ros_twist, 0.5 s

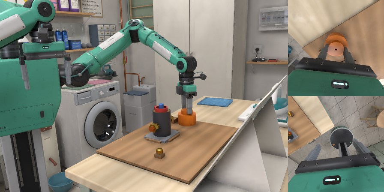R 420 61 292, 0 0 -100, 0 -100 0, 110. L 384 657 79, 0 1 -100, 94 -33 0, 50. Camera 1206 -100 413, -82 52 -23, 55 84 -5

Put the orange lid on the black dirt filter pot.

right_twist: {linear: {x: 0.000, y: 0.000, z: 0.000}, angular: {x: 0.00, y: 0.00, z: 0.00}}
right_gripper: {position: 0.110}
left_twist: {linear: {x: 0.014, y: -0.048, z: 0.127}, angular: {x: -0.01, y: 0.00, z: 0.49}}
left_gripper: {position: 0.040}
